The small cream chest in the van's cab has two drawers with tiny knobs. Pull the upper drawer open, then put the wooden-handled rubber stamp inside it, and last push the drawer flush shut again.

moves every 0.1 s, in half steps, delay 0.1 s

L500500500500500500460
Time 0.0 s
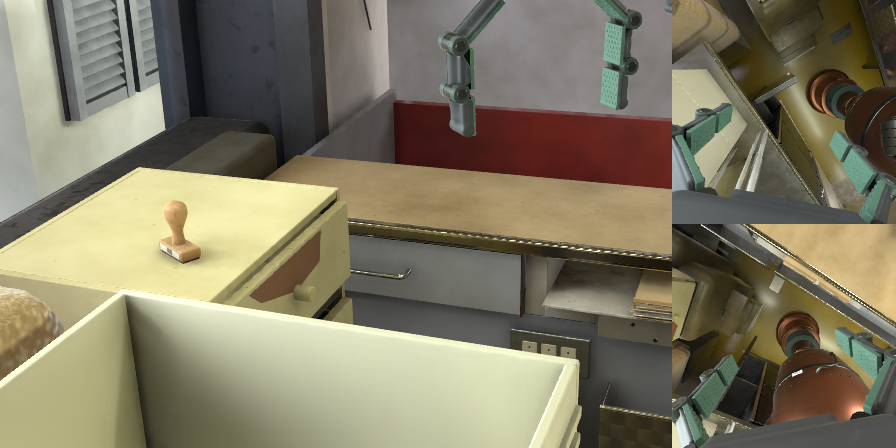C523 R624579604500600500593500537138e709530598 L539573470500600500593500536138e592522539

L495508512500498500460
L488522529501494501460
L475540555501488501460
L462558579503482503460e483544565
L455572596503478503460e483556576
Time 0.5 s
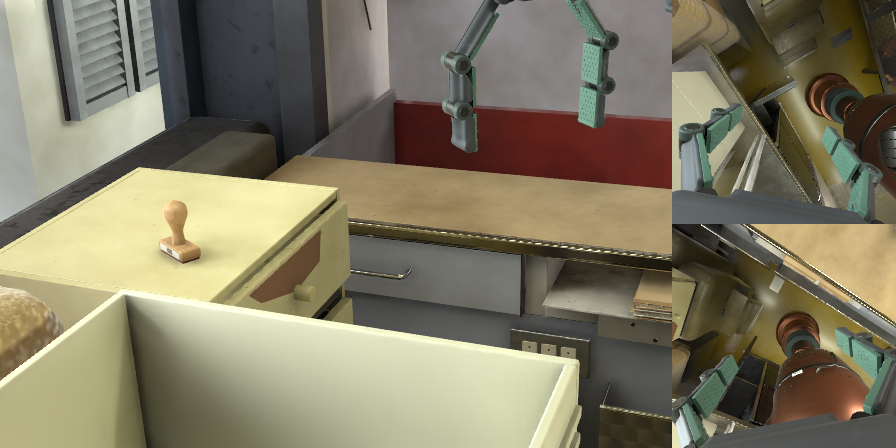C523 R624579604500600500593500537138e709530598 L535578476499600501591500541109e590526545

L451578603504476504460
L450580605504476504460
L450580605506476505460
L450580605506476505468e490576574
L448580606506476505500e496576571
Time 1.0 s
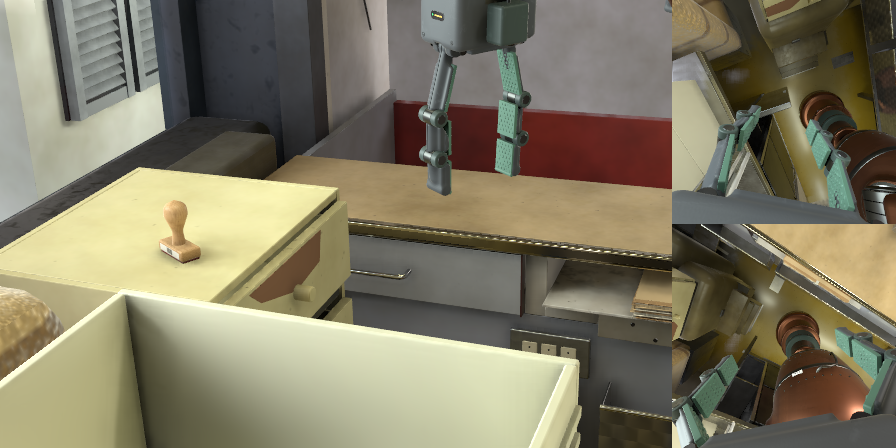C523 R624579604500600500593500537138e709530598 L525594498497600503583501556064e586541562

L451580606506476505500e498578568
L451578606506476505500e498582565
L451580606506476505500e499586561
L448580606504476504500e503586556
L448580606504476504500
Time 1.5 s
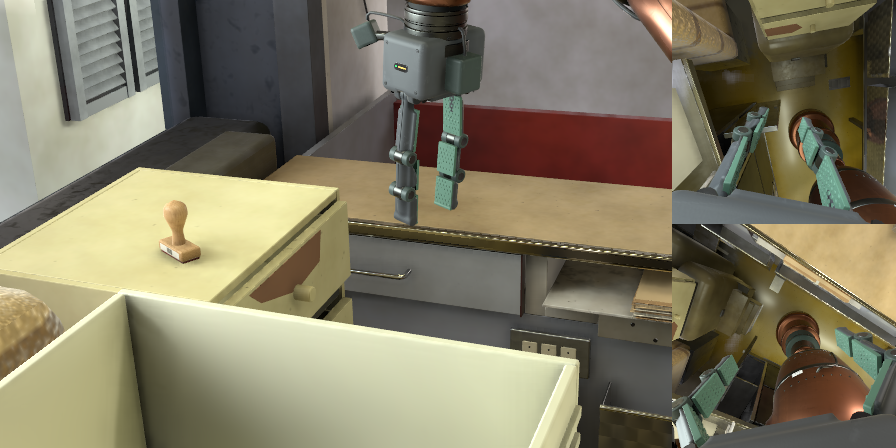C523 R624579604500600500593500537138e709530598 L515610519493600504572502569050e586558575

L448580606506476505500
L450578608506476505500
L450580608506478505500
L450578608506478505500e510578533
L450580608506478505500e512574529
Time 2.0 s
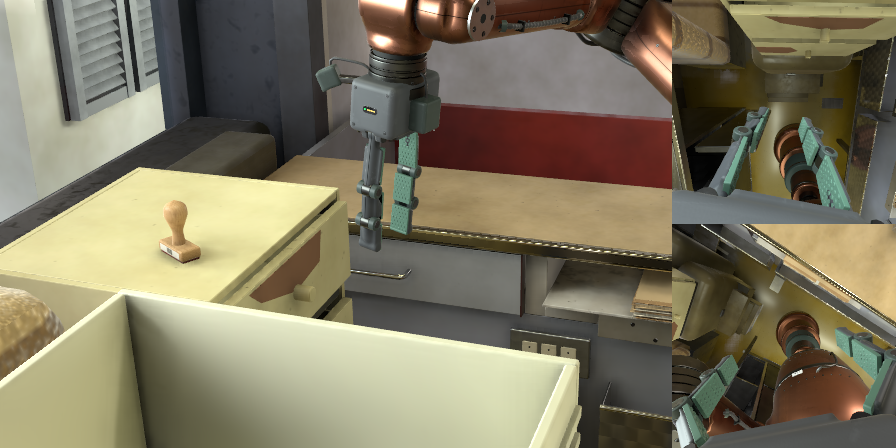C523 R624579604500600500593500537138e709530598 L505627541490599505559502580050e587576584

L450578608505476507500e513570525
L448580606505476507500
L451576603506476505500
L453570598506478505500
L461556580506482505500
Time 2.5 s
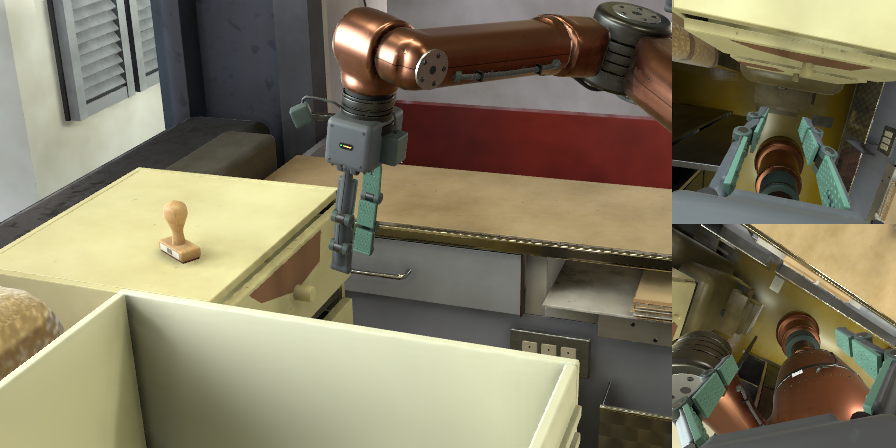C523 R624579604500600500593500537138e709530598 L495643562486599506545501589050e588590588

L471542563504488504500
L482526538
L491512522503496503500
hold
L499500501
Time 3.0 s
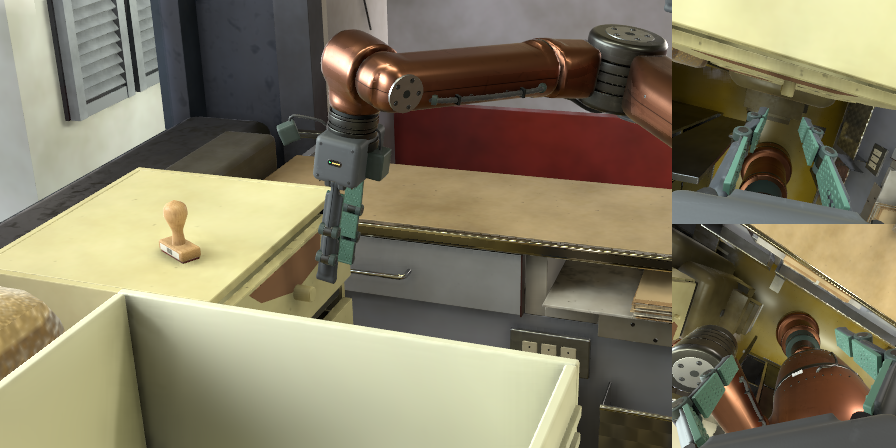C523 R624579604500600500593500537138e709530598 L491648570484599507539500592050e588595589

hold
hold
L488516505
L472532510
L457552515
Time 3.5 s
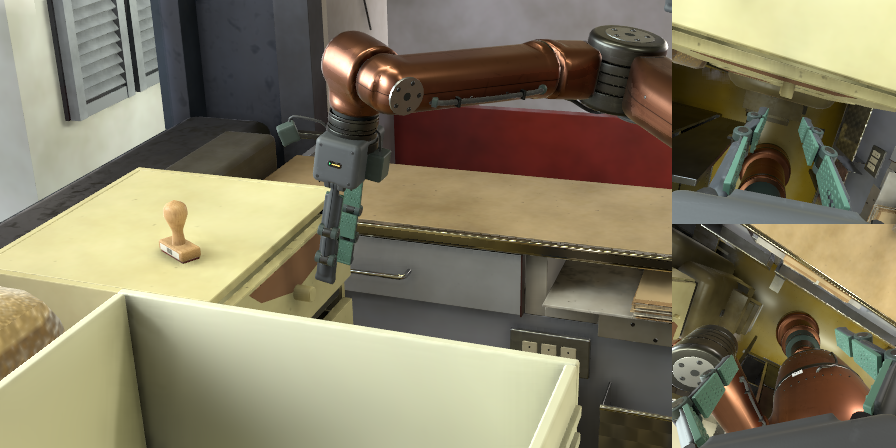C523 R624579604500600500593500537138e709530598 L490650571484598507539500592050e587596588

L449558519
L454556518
L465542515
L479526508
hold
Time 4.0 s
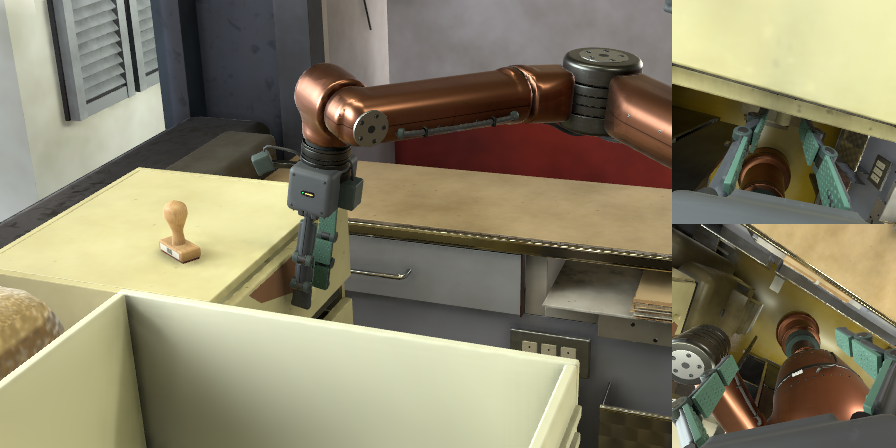C523 R623579604500600500593500537138e709530598 L482660574484599507539500592050e580602587

hold
L500500500500500500460
L500500500500500500460
L500500500500500500460
L500498500500500500460
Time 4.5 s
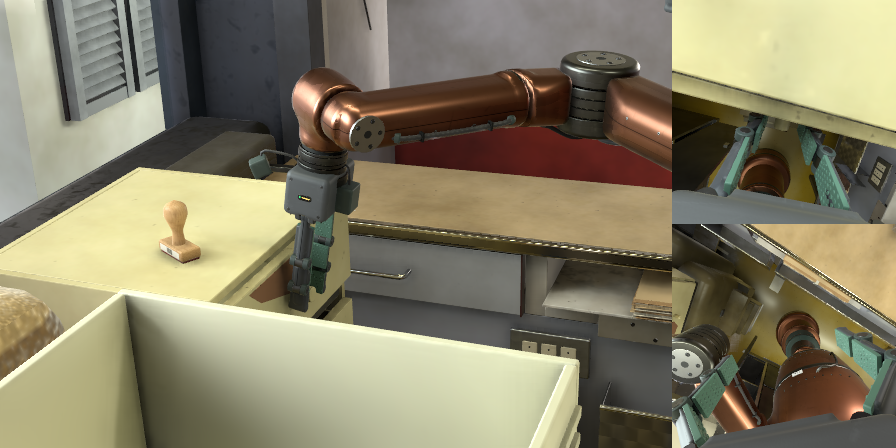C523 R624579604500600500593500537138e709530598 L481661574484599507539500592039e579602586

L501498499500500500461
hold
L501498501
hold
hold
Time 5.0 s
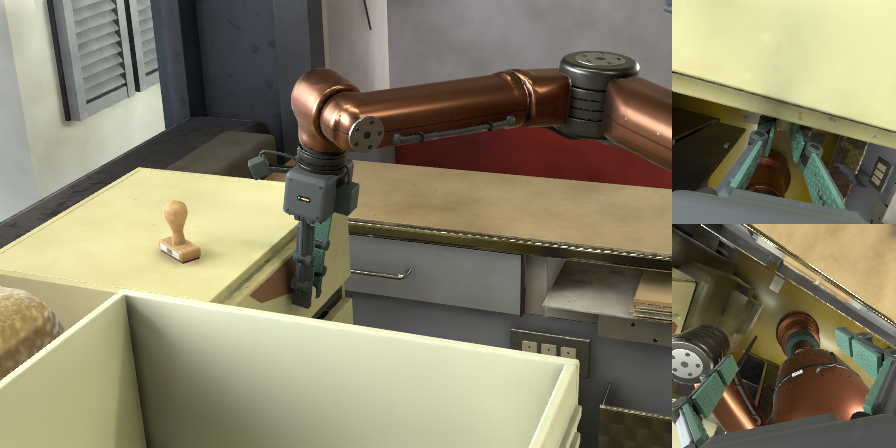C523 R623579604500600500593500537138e709530598 L481661574484599507539500592021e579602586

hold
R504498501 L504498501
R524496506 L522498493
R548494513 L547498483
R582490519 L580498470
R609486528e600498511 L605498460
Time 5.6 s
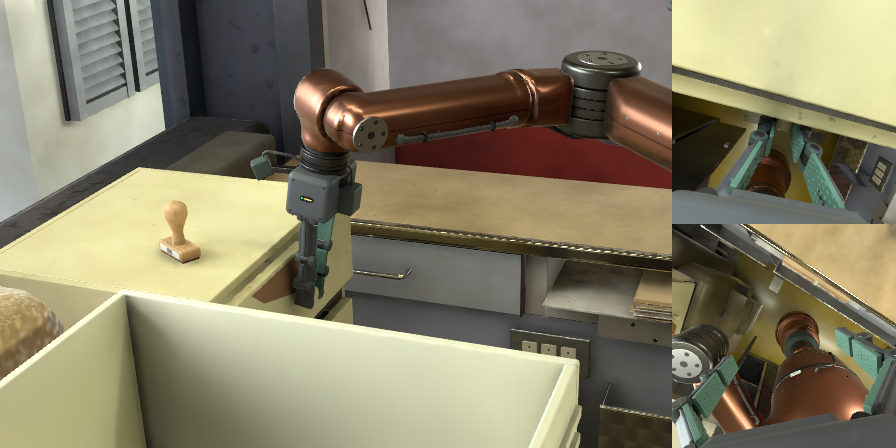C523 R627578605500600500593500537138e715530599 L484661572484598507539500592021e584602588

R627482532e617500507 L619498453500500500500
R631482533e618504503 L625498453
R624484530e608510502 L626498451
R609486528e594512500 L625498453
R585488522 L618498455
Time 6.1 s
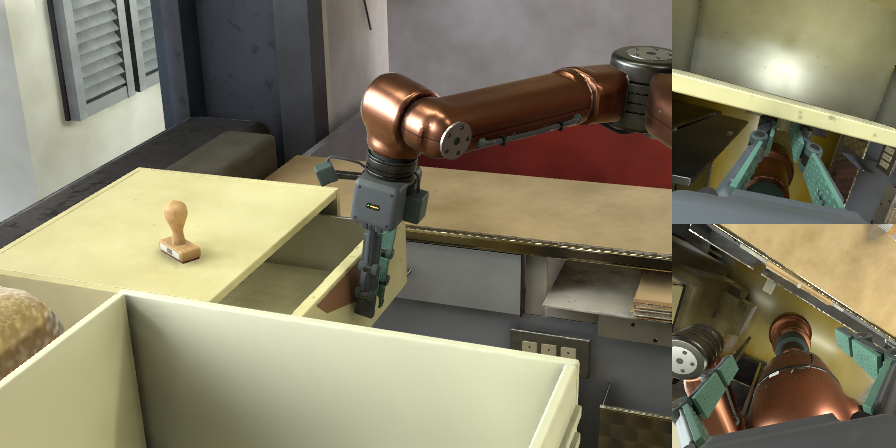C523 R651575611499600500593501537138e738531600 L507661562483598507540500592021e603603592

R563492516 L608498460
R536496508 L587498468
L565498478e545494500
L539498489e527492500
Le511490499
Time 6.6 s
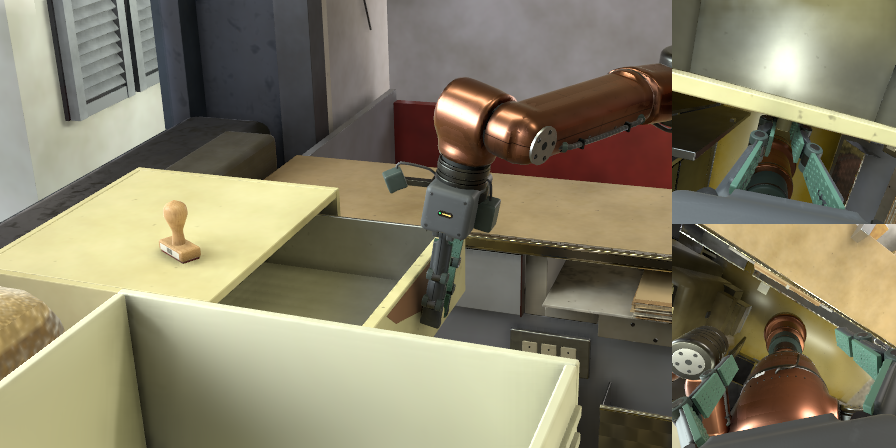C523 R662574613499600500593501537138e744533600 L525661555482598507540500592021e616603593

hold
R501500501
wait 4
R503500503
hold
hold
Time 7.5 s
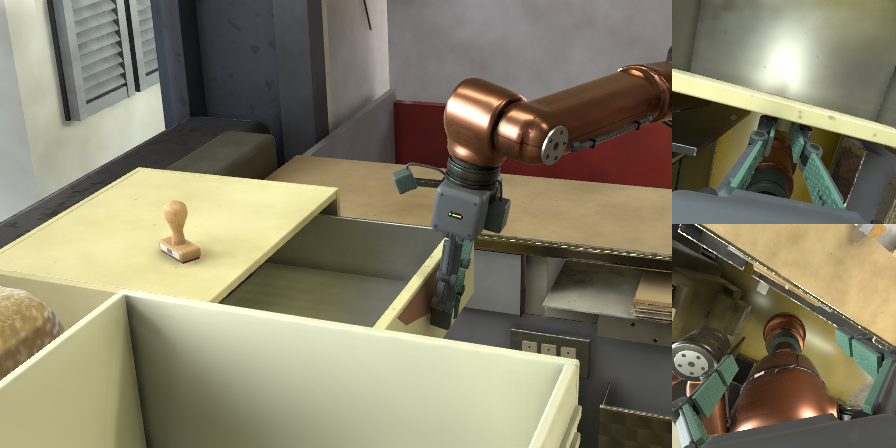C523 R661574613500600500593500537138e744533600 L526661554483598507540501592021e616602593

L504498504500500497511
hold
hold
hold
hold
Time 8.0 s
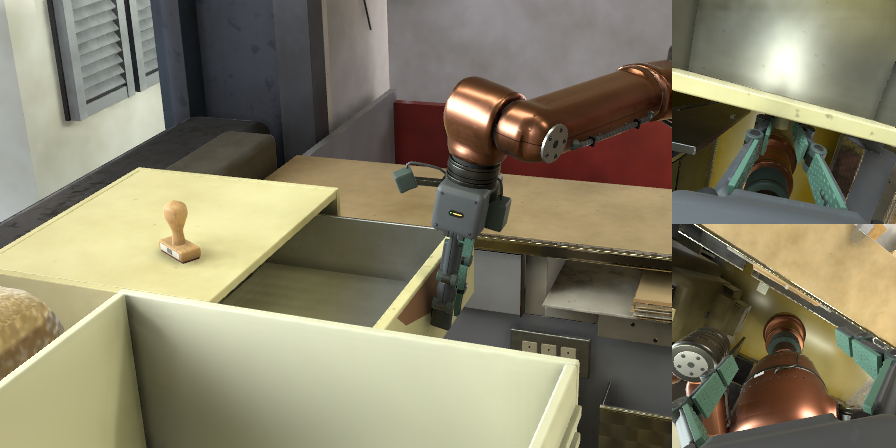C523 R662574613500600500593500537138e744533600 L527661555484598507540500592032e616602593

hold
R500500500 L501488499500500500534
L504464498
L505428497
L507396495
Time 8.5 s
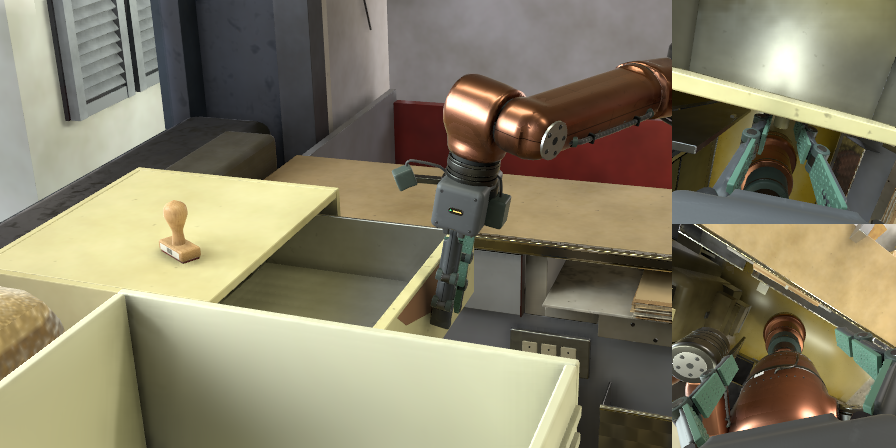C523 R662574613500600500593500537138e744533600 L527658554484598507540500592042e616599592

L500372497e501408487
L486364498e488402484
L458372503e463406481
L424392507501500501500
L395418513502500504500
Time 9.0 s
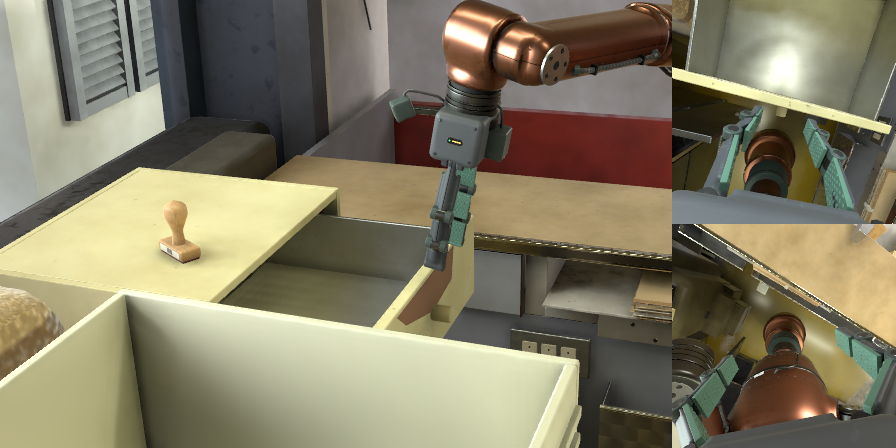C523 R662574613500600500593500537138e744533600 L524633554484598507540500592066e612581589

L374442519
L364458521503500505500
L361466521503500505500
L360470522505500507500e393482467
L358472521503500508500
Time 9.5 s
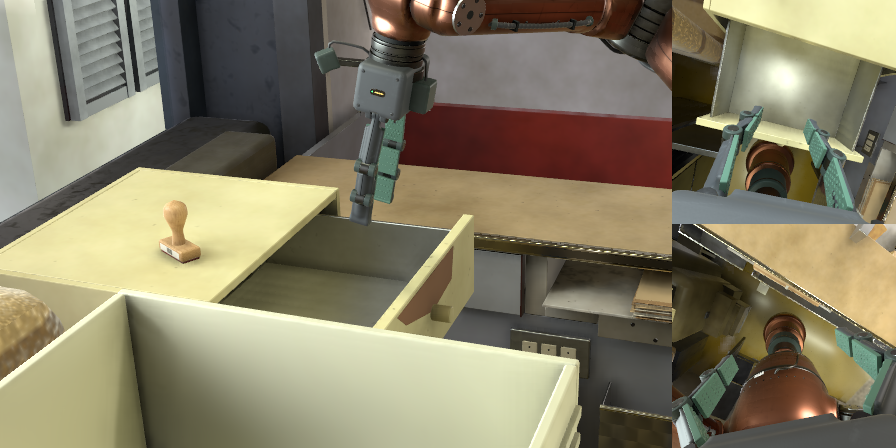C523 R662574613500600500593500537138e745533600 L498622558482598508540500592066e590576585

L357472523
L358472521503500508500
L358472524
L358472524503500508500
L364474524503500508500
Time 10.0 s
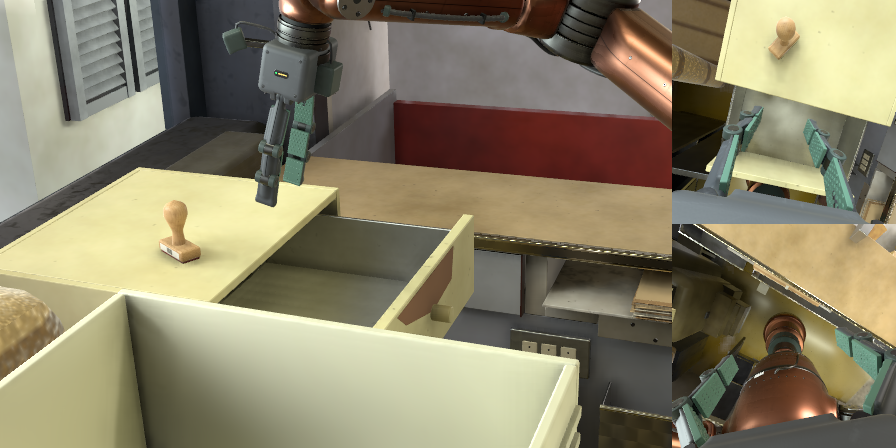C523 R662574613500600500593500537138e745533600 L470616563479597509540500592066e566574573

L372474520
L392480516505500507500
L419484513
L447490509
L472494507
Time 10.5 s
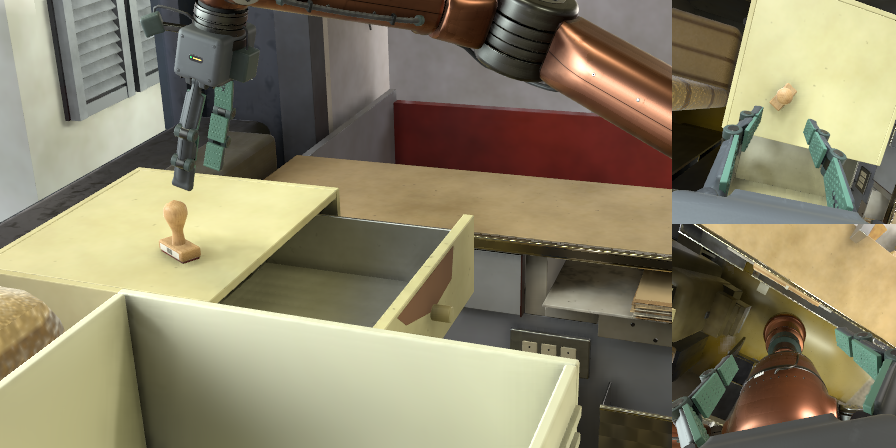C523 R662574613500600500593500537138e745533600 L447611566476597510539501592066e548573558

hold
hold
hold
hold
L495522503
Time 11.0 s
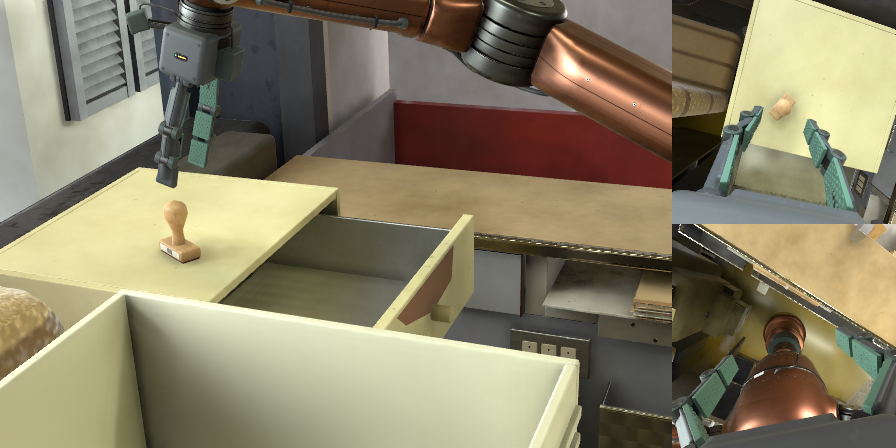C523 R662574613500600500593500537138e744533600 L445611567475596511540500592066e547573557

L489544506
L482570508
L479580508
L482574508
L486558506
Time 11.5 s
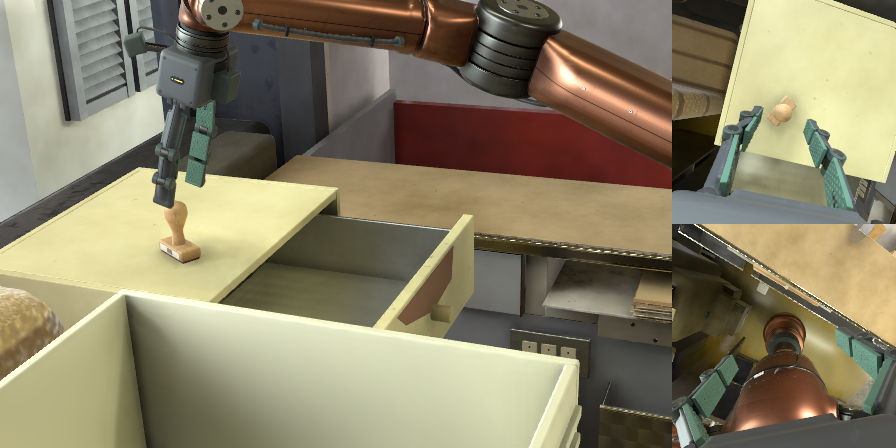C523 R662574613500600500593500537138e744533600 L442621568475596511540500592066e545580558

L493534505
hold
hold
L500500500501500501460
L500500500501500501460
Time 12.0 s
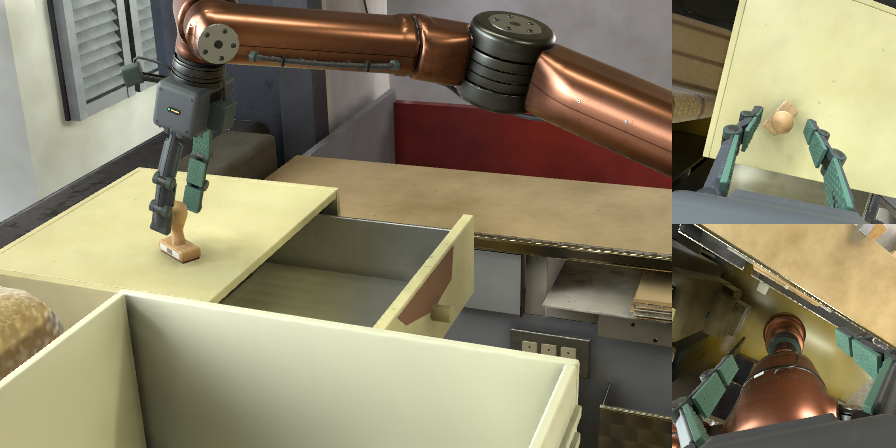C523 R662574613500600500593500537138e744533600 L441627569475596511540500592066e545582559

L500500500500500500460
L500498500500500500460
L499498499500500500460
L499498499500500500460
L500500500500500500466
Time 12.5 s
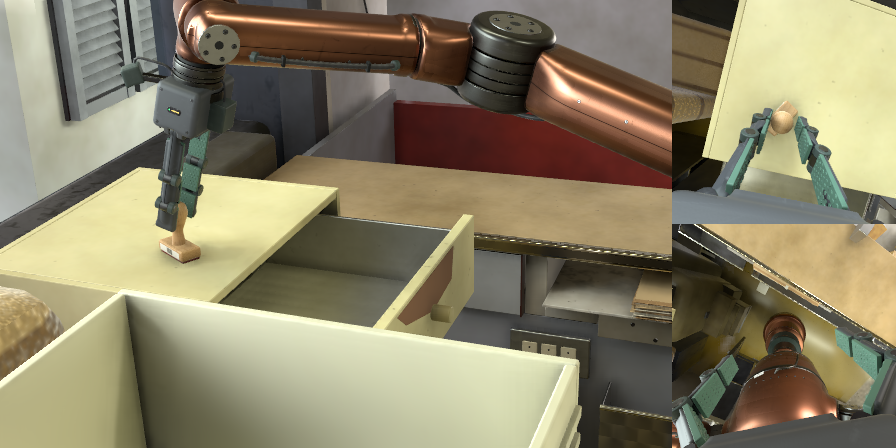C523 R662574613500600500593500537138e744533600 L441627569475596511540500592030e545582559

hold
hold
hold
hold
hold
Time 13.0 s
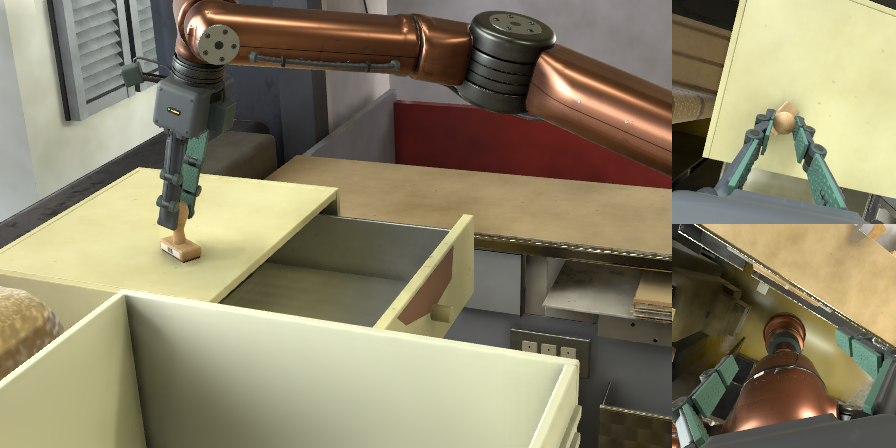C523 R662574613500600500593500537138e744533600 L441627569475596511540500592029e545582559

L504478498
L512456495
L540442485
L573444472
L605464463
L624480457
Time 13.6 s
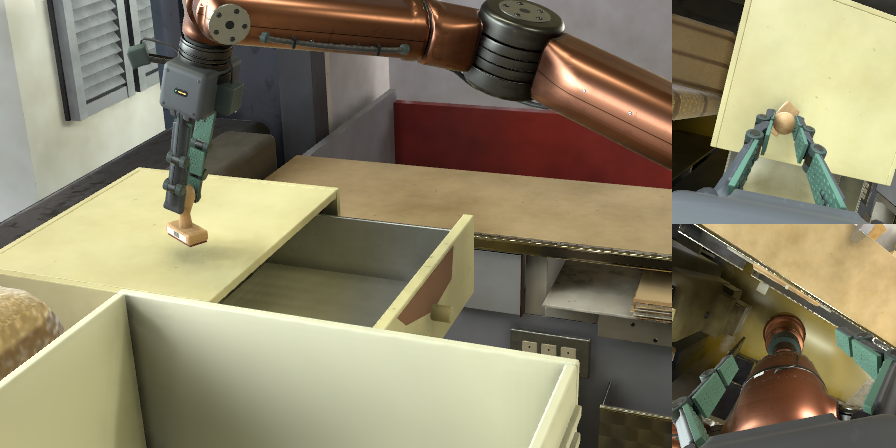C523 R662574613500600500593500537138e744533600 L447619566474596512540499592029e554577565

L631494455
L630500453
L629512451
L623526454e591502548
L598560464e572522543
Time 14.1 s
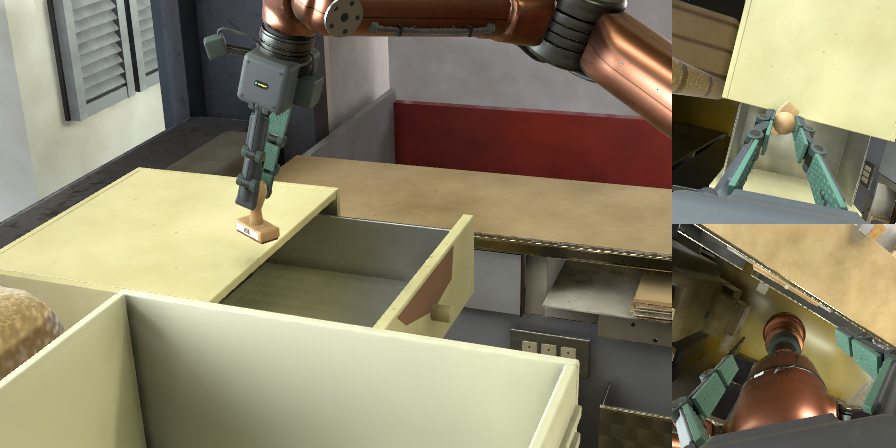C523 R662574613500600500593500537138e744533600 L473618557474596512540499592029e575575579

L568592475e549540535
L537622485e523560528
L515634492e508570524
L505632497e504570520
L501620499
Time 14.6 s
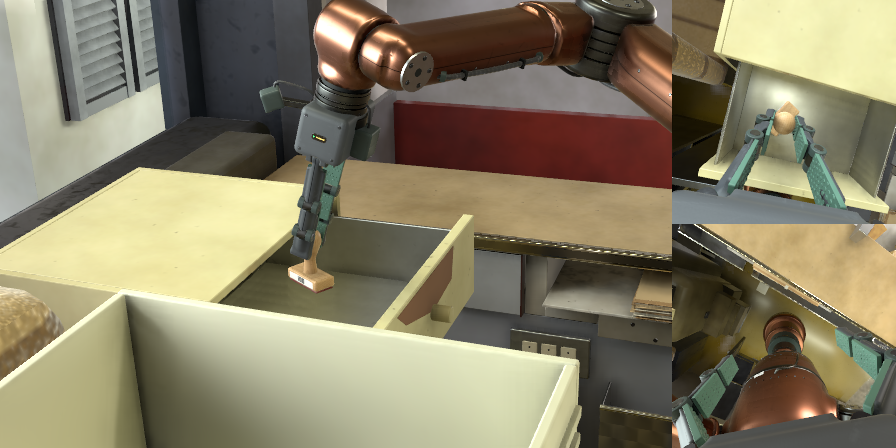C523 R662574613500600500593500537138e744533600 L484639553475596511540500592029e581586585

L501598499
L501576499
L501556499
L501540499
L501524499
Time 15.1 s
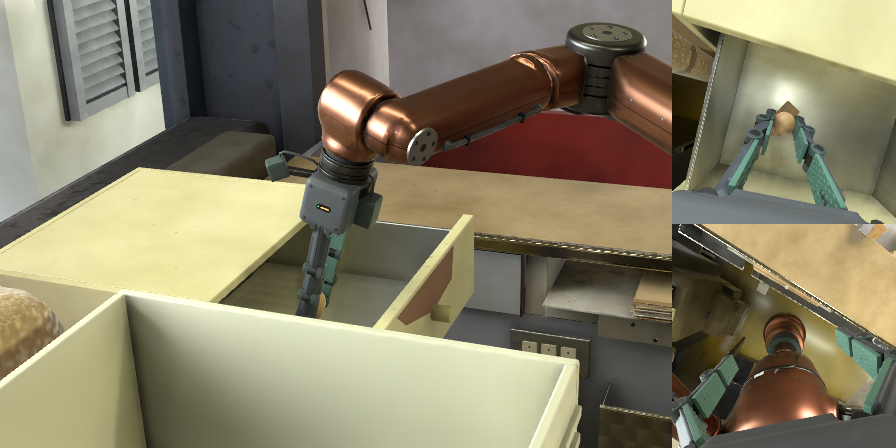C523 R662574613500600500593500537138e744533600 L484656553475596511540500592029e581595586

hold
hold
hold
hold
L500502500500500500517
hold
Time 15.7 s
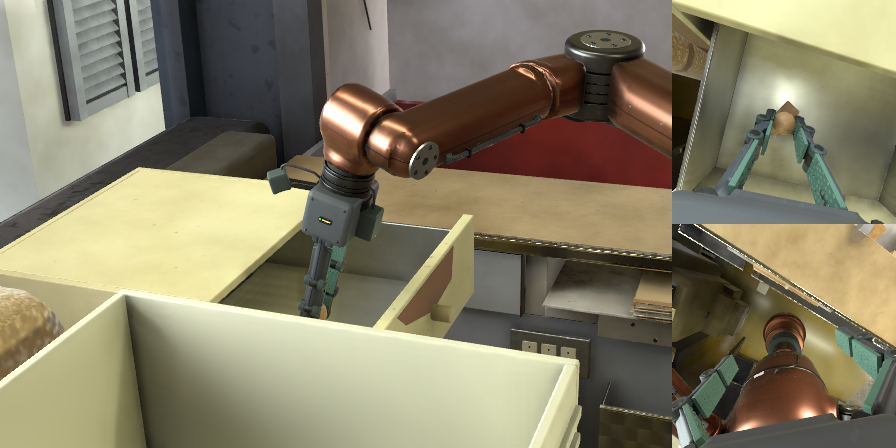C523 R662574613500600500593500537138e744533600 L484658553475596511540500592029e581596586

hold
hold
hold
hold
L500496500
L503476500499500499500
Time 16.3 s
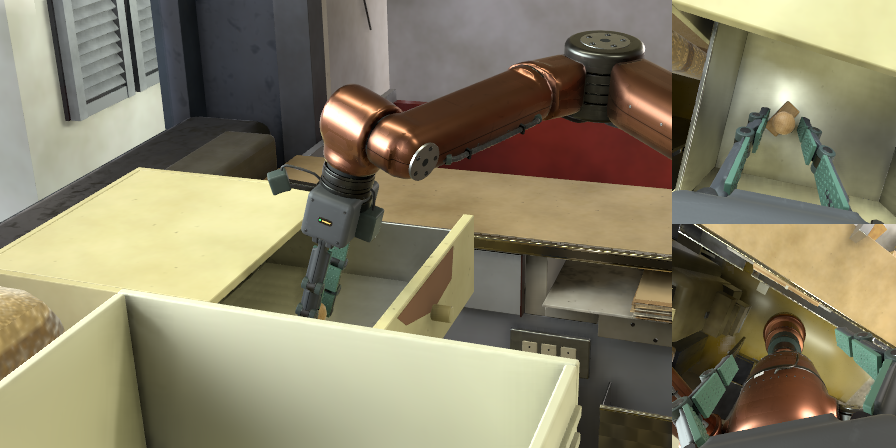C523 R662574613500600500593500537138e744533600 L484659553475596511540500592046e581596586

L507448498497500495500
L512412495495500490503
L524386492494500486503
L548386482494500486503
L578402473495500488500
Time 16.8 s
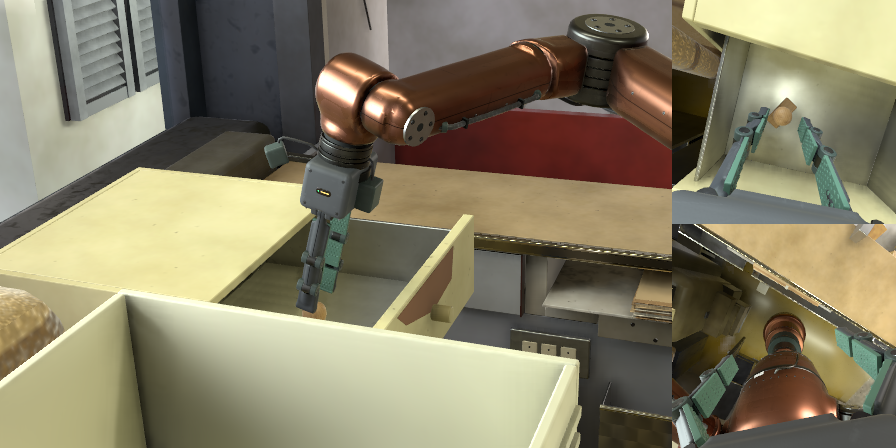C523 R662574613500600500593500537138e744533600 L486645552480598508540500592049e581586585

L607438464
L624468460
L635490457e593480519
L635504457
L622528462
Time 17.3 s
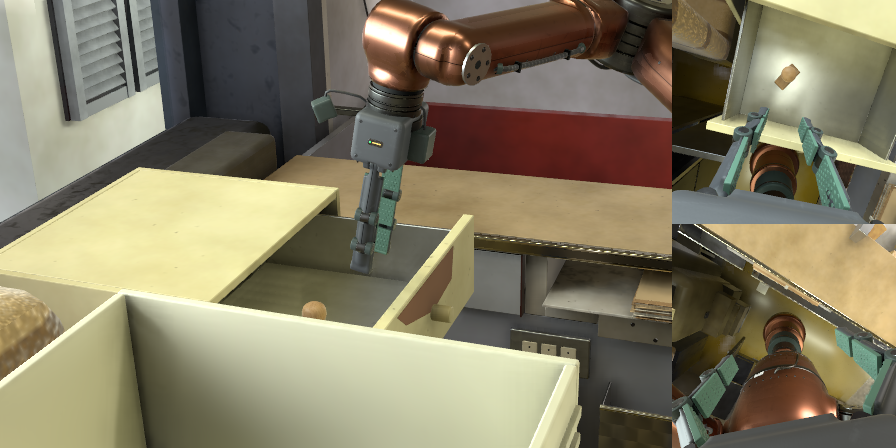C523 R662574613500600500593500537138e744533600 L508634544483598507540500592049e597579587

L601556467
L561580479
L519588493
L479570508
L450540520e465526501
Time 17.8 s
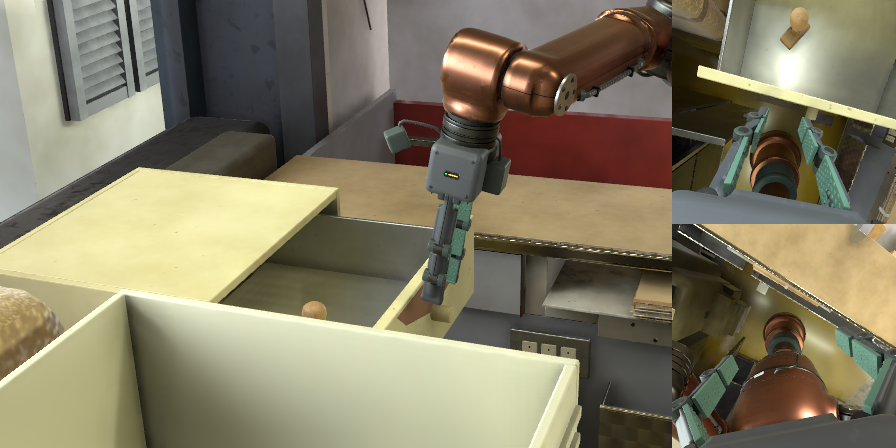C523 R662574613500600500593500537138e744533600 L523646540483598507540500592049e604588591

L424516531e452508494
L405504541
L388502548
L377502551
L373502553
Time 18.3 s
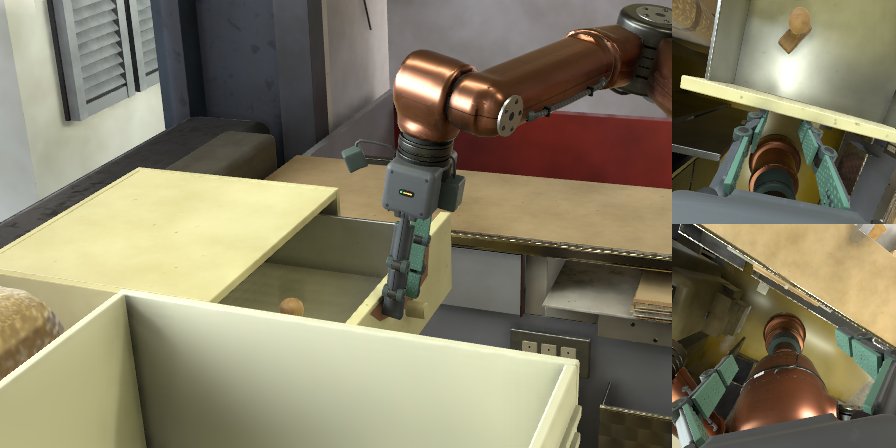C523 R662574613500600500593500537138e744533600 L507650547485599506540500592049e592590589

L376500553
L381500550
L391500545
L410500538
L429500528
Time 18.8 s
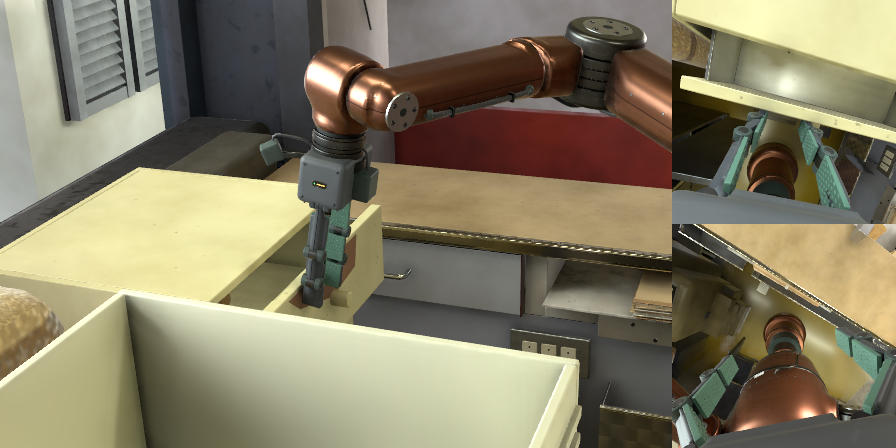C523 R662574613500600500593500537138e744533600 L483650557485599506540500592049e575592584

L449500521
L463498515
L475498510
hold
hold
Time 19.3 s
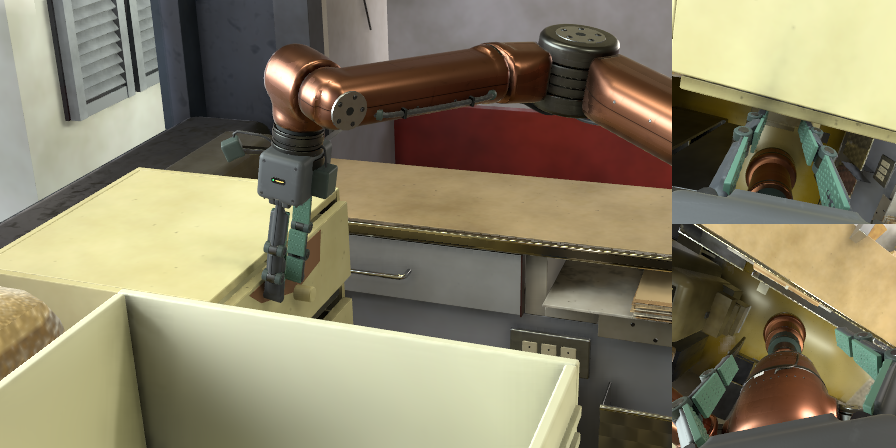C523 R662574613500600500593500537138e744533600 L474650561485599506540500592049e570592581

L492498503500500503497
hold
L492500503502500504496
hold
L492500503
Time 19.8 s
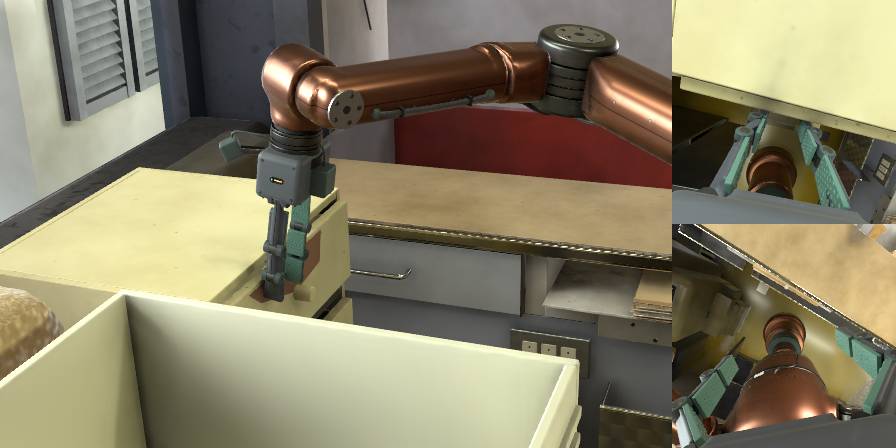C523 R662574613500600500593500537138e744533600 L474650561485599506540500592046e570592581

hold
hold
L504486498501500501540
L517470493501500501540
L539446484500500503540
L559430475501500501540
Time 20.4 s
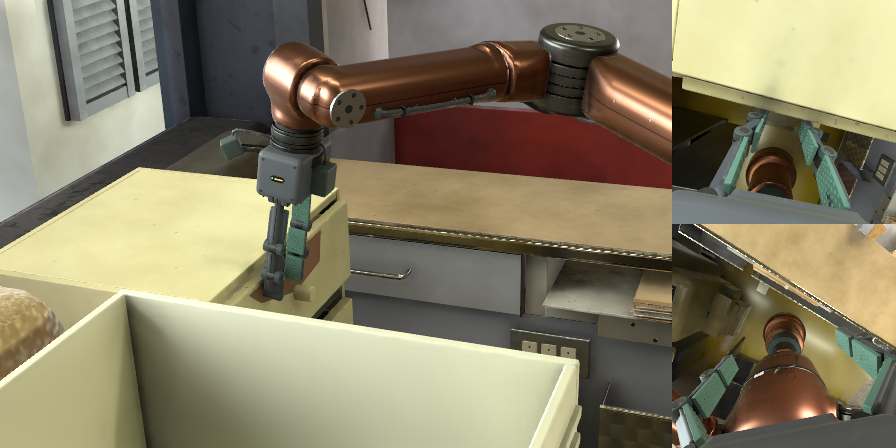C523 R661574613500600500593500537138e744533600 L475647560485599507540500592056e572590582

L568424472501498501540
L559430475500500500540
L546448479499500499540
L533464487499500499540
L521480492499500499540
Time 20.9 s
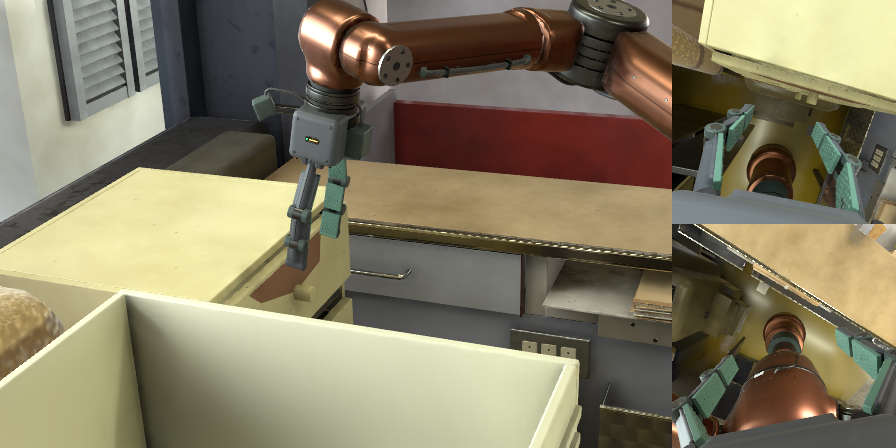C523 R662574613500600500593500537138e744533600 L486634555483598507540500592100e580583584

L511490497499500499533
hold
hold
hold
hold
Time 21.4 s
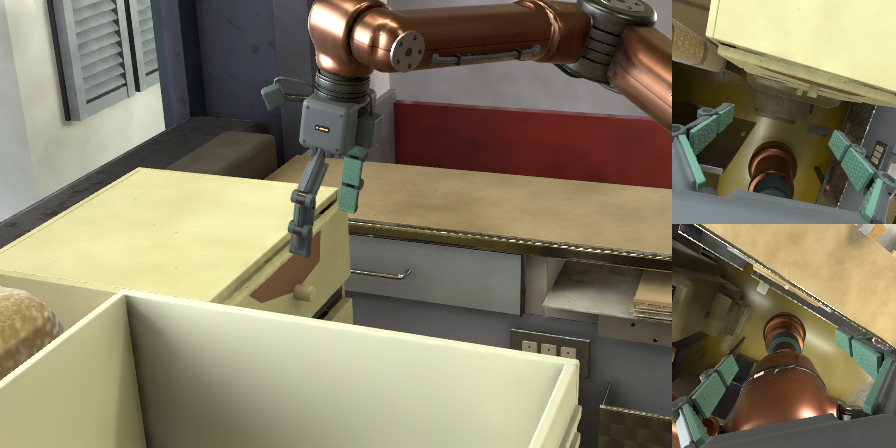C523 R662574613500600500593500537138e744533600 L488632555484598507540500592138e581582584

hold
hold
hold
hold
hold
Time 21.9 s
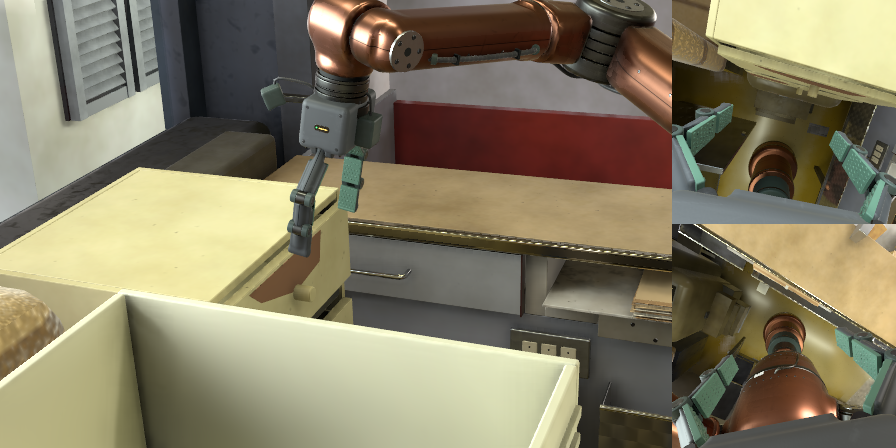C523 R662574613500600500593500537138e744533600 L488632555484598506540500592138e581582584

hold
hold
hold
hold
hold
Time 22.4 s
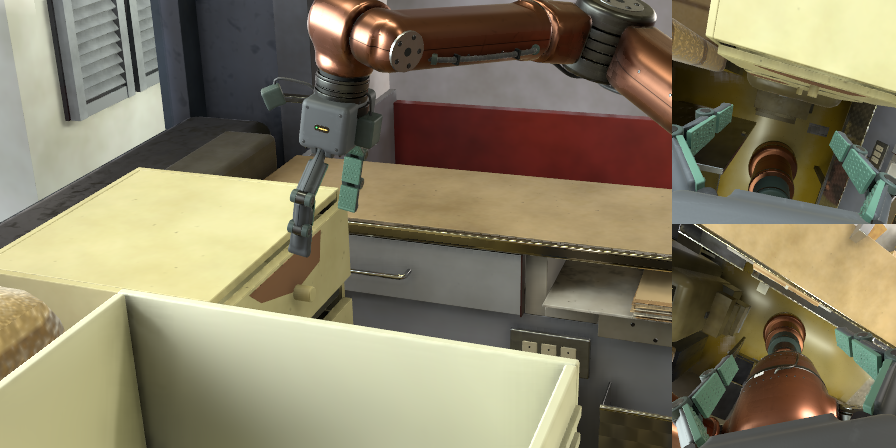C523 R662574613500600500593500537138e744533600 L488632555484598507540500592138e581582584

done
